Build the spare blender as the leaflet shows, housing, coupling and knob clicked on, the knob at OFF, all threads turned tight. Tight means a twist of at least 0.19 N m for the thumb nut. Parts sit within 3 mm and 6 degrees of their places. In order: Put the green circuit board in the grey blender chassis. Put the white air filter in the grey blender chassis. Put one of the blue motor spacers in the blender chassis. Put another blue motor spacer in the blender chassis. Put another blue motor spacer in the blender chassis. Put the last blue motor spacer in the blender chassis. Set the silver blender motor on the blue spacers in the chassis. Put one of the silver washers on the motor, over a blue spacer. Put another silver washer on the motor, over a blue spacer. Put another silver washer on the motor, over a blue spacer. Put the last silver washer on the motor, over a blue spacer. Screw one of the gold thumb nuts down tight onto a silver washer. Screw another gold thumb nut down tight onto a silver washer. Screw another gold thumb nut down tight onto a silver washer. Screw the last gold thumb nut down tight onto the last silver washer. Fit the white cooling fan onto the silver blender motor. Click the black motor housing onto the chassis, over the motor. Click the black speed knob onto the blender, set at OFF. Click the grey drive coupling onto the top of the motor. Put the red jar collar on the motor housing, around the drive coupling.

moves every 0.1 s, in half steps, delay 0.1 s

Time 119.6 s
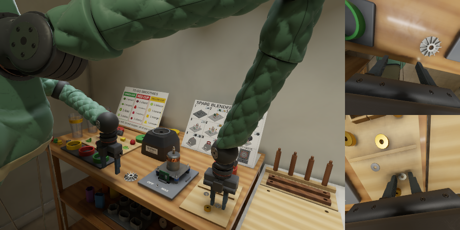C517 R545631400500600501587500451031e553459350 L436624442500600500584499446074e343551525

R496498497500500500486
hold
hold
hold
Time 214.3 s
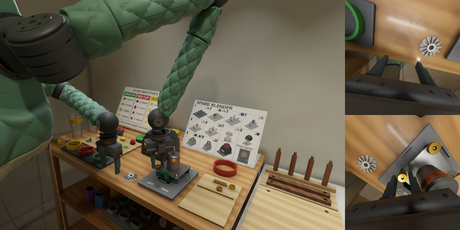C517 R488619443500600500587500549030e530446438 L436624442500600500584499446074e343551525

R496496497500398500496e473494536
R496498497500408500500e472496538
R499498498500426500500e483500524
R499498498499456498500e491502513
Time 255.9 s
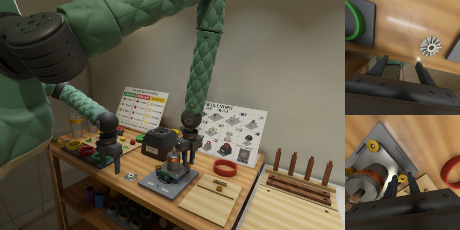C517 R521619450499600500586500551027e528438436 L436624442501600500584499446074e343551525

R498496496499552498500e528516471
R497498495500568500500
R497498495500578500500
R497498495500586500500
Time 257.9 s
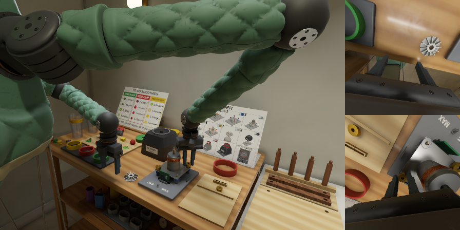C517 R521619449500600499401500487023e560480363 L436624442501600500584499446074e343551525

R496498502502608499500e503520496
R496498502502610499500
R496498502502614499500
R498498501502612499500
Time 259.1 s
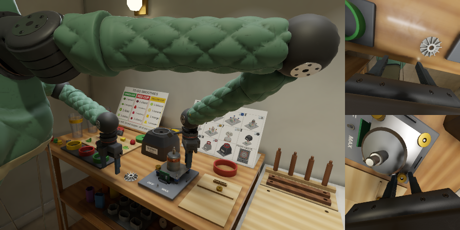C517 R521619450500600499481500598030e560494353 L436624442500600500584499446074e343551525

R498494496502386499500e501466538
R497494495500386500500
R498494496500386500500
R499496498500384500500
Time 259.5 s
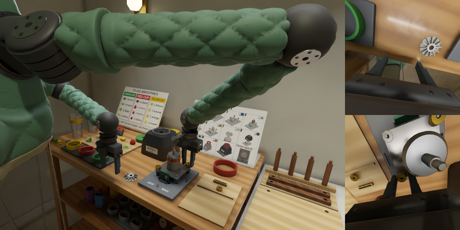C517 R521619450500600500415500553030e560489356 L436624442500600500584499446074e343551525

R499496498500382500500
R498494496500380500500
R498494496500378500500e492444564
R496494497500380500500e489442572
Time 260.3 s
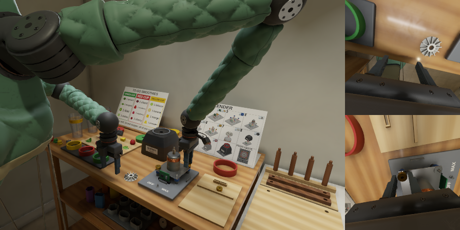C517 R521619450500600500462500408030e557466378 L436624442500600500584499446074e343551525

R497496499500378500500
R497496499500380500500e469452591
R496496497500382500500
R498496496500378500500e458456604
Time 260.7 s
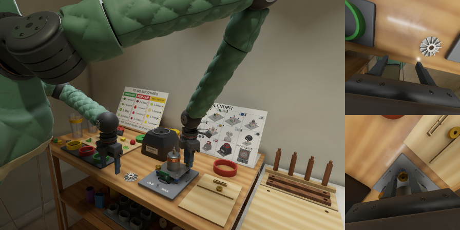C517 R521619450500600500547500412030e551454394 L436624442500600500584499446074e343551525

R498496496500380500500e450456612
R496496497500378500500e439458624
R496496497500380500500e429464631
R496498497500382500500e423470637
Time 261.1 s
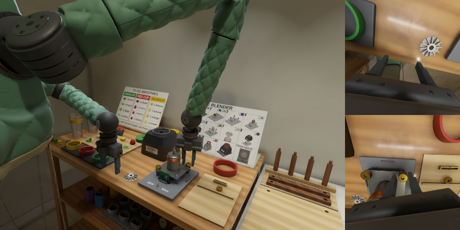C517 R521619450499600500598501480030e542444413 L436624442500600500584499446074e343551525

R496496497501378497500e420478631
R496498496499380498497
R496498493500398500500e443496588
R497496495500420500500e469502551
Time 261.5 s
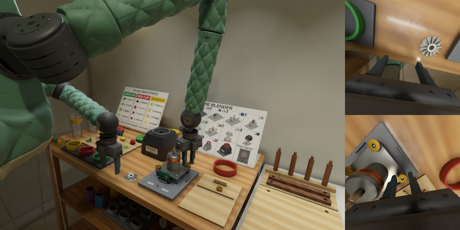C517 R521619450500600500578500562027e529438433 L436624442500600500584499446074e343551525

R497496495500454500500e483506533
R498496496500482500500
hold
hold
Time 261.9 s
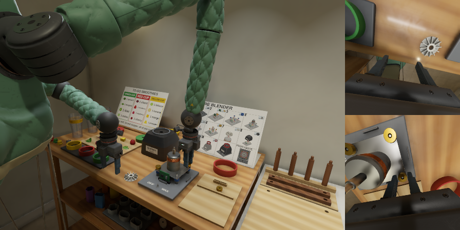C517 R521619450500600500558500582027e527438436 L436624442500600500584499446074e343551525

hold
hold
hold
hold
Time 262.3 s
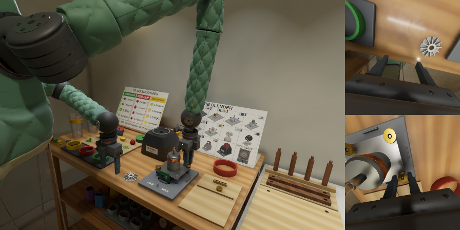C517 R521619450500600500558500582027e527438436 L436624442501600500584499446074e343551525

R498498496500526500491
R498498496500556500500
R499496498500588500500
R498496496499608498500e540522451
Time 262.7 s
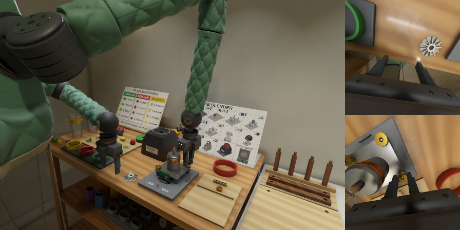C517 R521619450500600500577500563024e529438434 L436624442501600500584499446074e343551525

R498496496500618500500e558534420
R498496496502620499500e559542412
R496496497500620500500
R495496498500618500500
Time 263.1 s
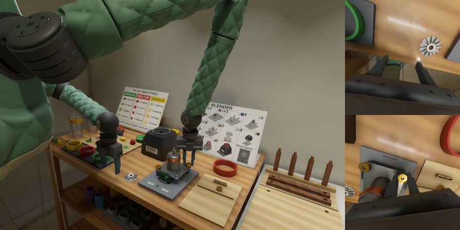C517 R521619450500600500599500483024e541444414 L436624442500600500584499446074e343551525

R495496498500620500500e547558419
R493498499502620499500
R493498499503618501500e534560429
R493498499503620501500
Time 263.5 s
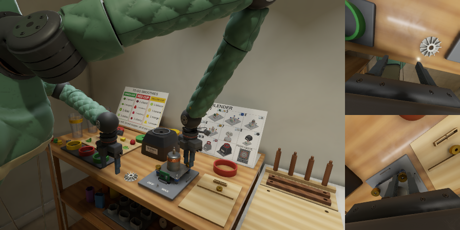C517 R521619450501600499550499413024e551454394 L436624442500600500584499446074e343551525

R493498499501618502500e527560437
R494498501503620501500
R492498502503620501500e521564443
R492498502503622501500e517564445
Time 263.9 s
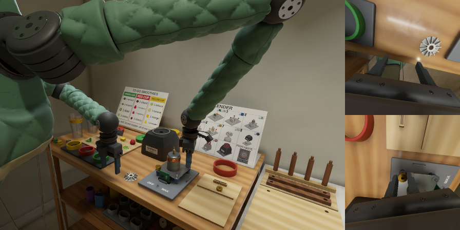C517 R521619449501600499466499406024e557465379 L436624442501600500584499446074e343551525

R494498501503620501500e514564448
R494498501503620501500
R494498501503622501500
R495498503503618501500
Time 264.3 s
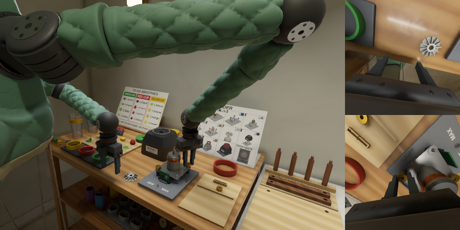C517 R521619449500600499406500466024e559477366 L436624442500600500584499446074e343551525

R495498503503618501500
R496498502504614498500
R496498502502616499500
R496498502502614499500
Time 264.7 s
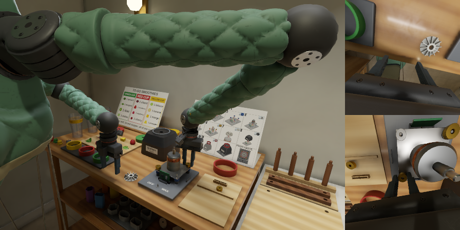C517 R521619449500600499412501548024e560489356 L436624442501600500584499446074e343551525

R496498502502616499500
R498498501502616499500
R498498501502602499500
R498498501502580499510
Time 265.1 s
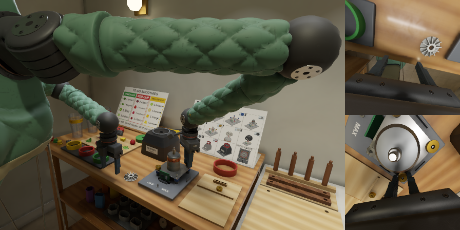C517 R521619450500600499476501597024e560495352 L436624442501600500584499446074e343551525

R498498501502530499506
R497498499502474499500
R498496496500428500500
R498494496500402500500e503476523
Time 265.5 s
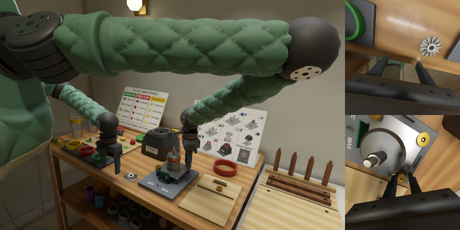C517 R521619450500600500484500599030e560496352 L436624442500600500584499446074e343551525

R498494496500388500500
R497496495500386500500
R498496496500382500500
R499496498500384500500
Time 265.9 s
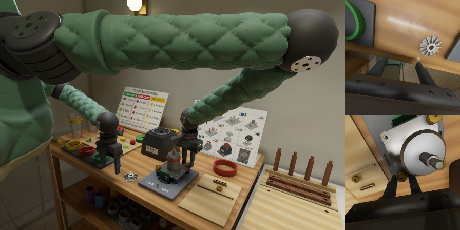C517 R521619450500600500418500557030e560492354 L436624442501600500584499446074e343551525

R499494498500384500500
R498494496500380500500
R496496497500380500500
R498496496500380500500
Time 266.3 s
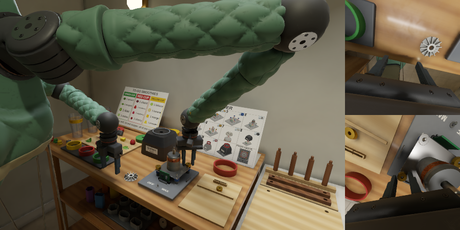C517 R521619450500600500403500475030e560482362 L436624442500600500584499446074e343551525

R498496496500378500500
R498496496500378500500e489446568
R496496497500378500500
R497496499500380500500e483448578
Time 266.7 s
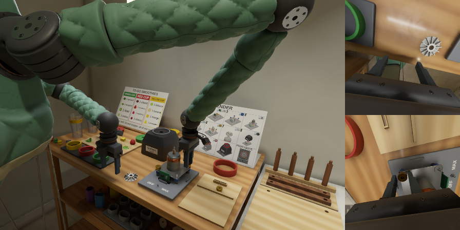C517 R521619450500600500457500410030e558470374 L436624442500600500584499446074e343551525

R496496497500380500500
R496494497500382500500e475450584
R498496496500382500500
R499496498500378500500
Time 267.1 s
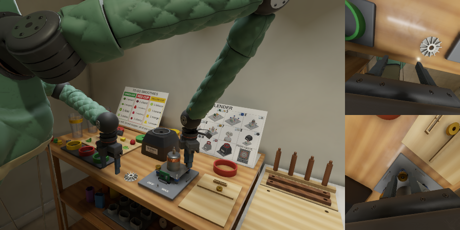C517 R521619450500600501542500409030e554458388 L436624442500600500584499446074e343551525

R498498496499380498500e462456599
R496496497499380498500
R496496497500380500500
R497496499500378500500e432460632
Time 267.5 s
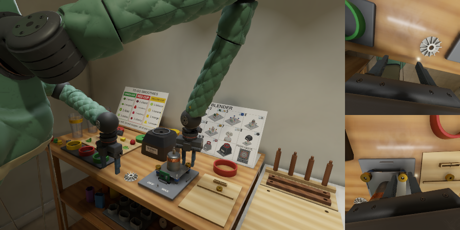C517 R521619450500600500597500475030e546448405 L436624442500600500584499446074e343551525

R496496497499380498500
R496496496499380498500
R496498496500390500497
R497498495500412500500
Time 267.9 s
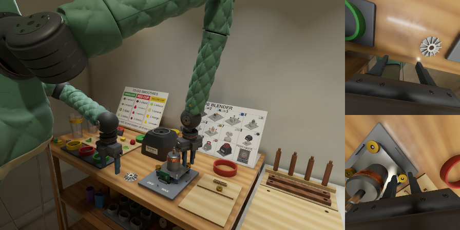C517 R521619450500600500582500558030e534440426 L436624442501600500584499446074e343551525

R497498495500438500500
R497496495500472500500
R498496496
R499496498499500498500
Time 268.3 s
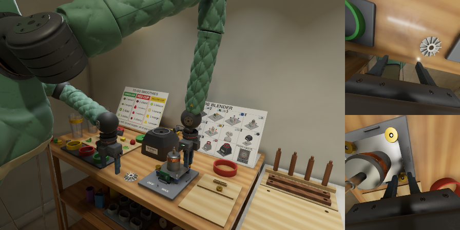C517 R521619450500600500555500584027e529438434 L436624442500600500584499446074e343551525

hold
hold
R496498497500500500500
hold
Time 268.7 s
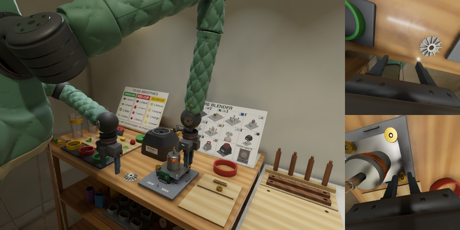C517 R521619450500600500555500584027e528438435 L436624442501600500584499446074e343551525

hold
hold
hold
R496496497500526500488e487506527
R496496497500558500500
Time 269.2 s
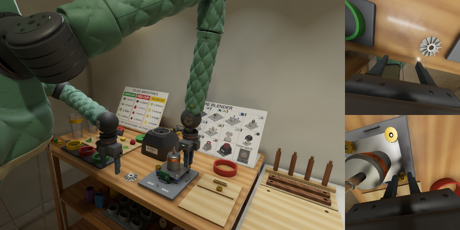C517 R521619450500600500555500584027e528438435 L436624442500600500584499446074e343551525

R499496498500588500500
R498498496500608500500e537522457
R498498496502618499500e556532428
R497498495502622499500
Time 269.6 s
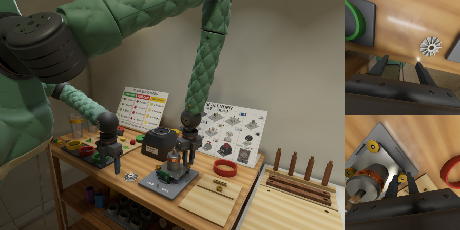C517 R521619450500600500591500541023e534440426 L436624442501600500584499446074e343551525

R497498495500620500500e557548412
R496498496500618500500
R495498498500618500500e542554428
R493498499500620500500
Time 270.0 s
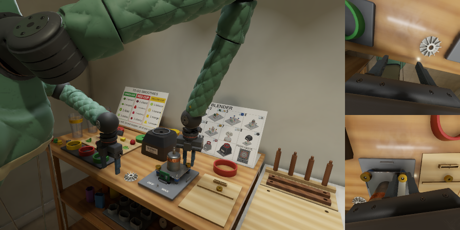C517 R521619450500600500590500457023e547448404 L436624442500600500584499446074e343551525

R493498499501620502500e535560431
R491498500503620501500
R491498500503622501500e528562435
R491498500503622501500e525564438
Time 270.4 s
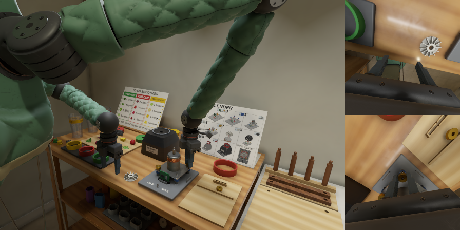C517 R522619450501600499525499403023e554459387 L436624442500600500584499446074e343551525

R491498500503618501500e521564443
R492496502503620501500e518566442
R492496502503620501500e514568444
R492496502503614501500e513564449
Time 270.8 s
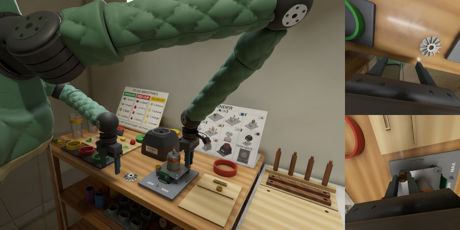C517 R522619449501600499441500419023e558470373 L436624442500600500584499446074e343551525

R494496501503598501500e509552460
R495496503503580501500
R495496503503564501500
R496496502504556500500
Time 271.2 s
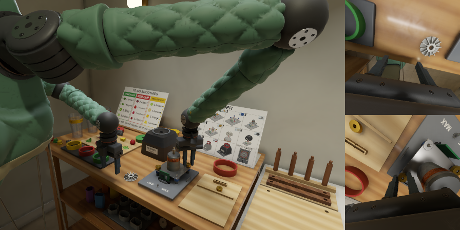C517 R521619449500600499403500478023e560481363 L436624442500600500584499446074e343551525

R496496502504556498500
R496496502502556499500
R496496502502556499500
R496496502502554499500
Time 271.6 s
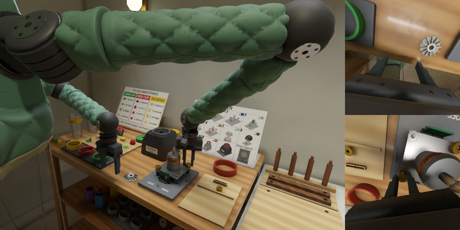C517 R521619449500600499402500518023e560487358 L436624442501600500584499446074e343551525

R498496501502540499500
R497496499500496500500
hold
R496496497
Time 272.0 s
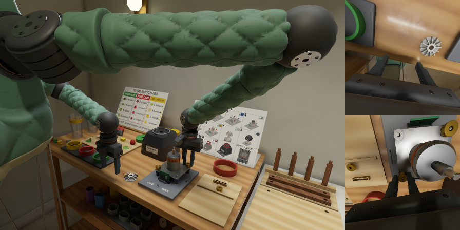C517 R521619450500600499408501540023e560489356 L436624442500600500584499446074e343551525

hold
hold
R496496497502506499500
R496496497500514500500
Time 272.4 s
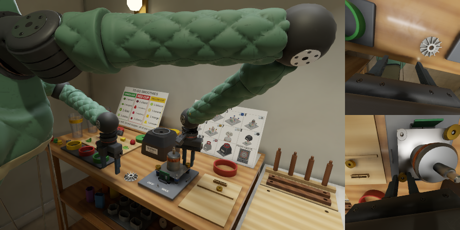C517 R521619450500600499407501536023e560489356 L436624442500600500584499446074e343551525

R496496497500512500500
hold
hold
R498496496500500500500
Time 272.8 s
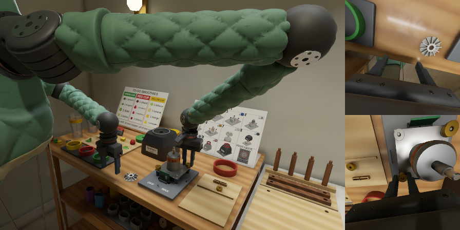C517 R521619450500600499409501542023e560489356 L436624442500600500584499446074e343551525

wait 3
R498496496500500500510 L504488498
R498494496 L513480498
R496482497 L539484498
R498470496 L561494497
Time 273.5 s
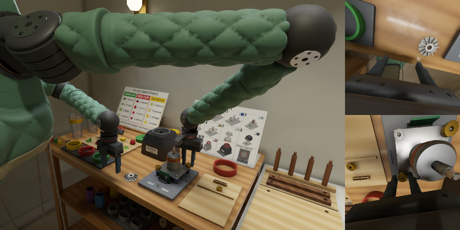C517 R521619450500600499409501542033e560489356 L437622442501600500584499446074e344550525

R504464489500494500500e494552438 L556498497
R505466487500486500500e487600415 L538498497
R503466487500482500500e481612418 L526500498
R503464487500482500500e481578444 L524498499
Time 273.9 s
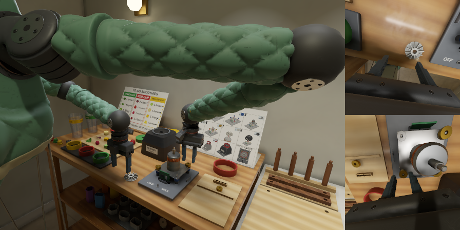C517 R521613449500600499407501538033e558504342 L449622442500600500584500446074e353550522

R505466487500478500500 L525498501
R513474485500454500500 L528500502
R522480478500426500503 L531502500
R530486470500410500500 L528504497
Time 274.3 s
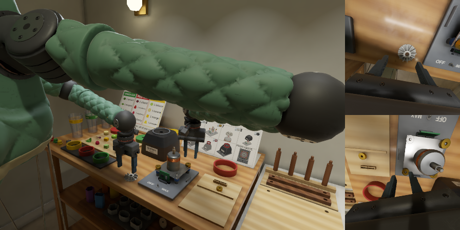C517 R523607447500600499402500518033e553521329 L454622442500600500584500446074e357550520

R532494466502406499500e480520461 L514508497
R531496467502404499500 L504506498
R530496470500404500500
R530496471499402498500 L497498499
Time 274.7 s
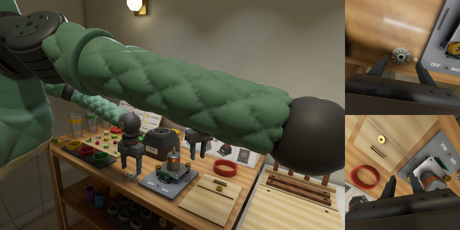C517 R530606441500600500412500453036e547528318 L459624442500600500584500446074e360551519

R531498469499400498500e489496474
R532498466500400500500e488492472
R532496466500398500500e489490474
R533496468500396500500
